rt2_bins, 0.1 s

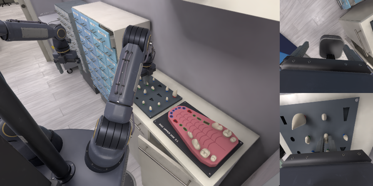R 563 -280 815, 0 0 -100, 67 -74 0, 13. L 456 134 955, 0 0 -100, 0 -100 0, 110. Base. Camera -257 -352 1454, 74 11 -66, 11 -99 -4

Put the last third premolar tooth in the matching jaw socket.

0 128 128 135 128 128 128 255 128 128 128 128 128 128 0 128 128 128
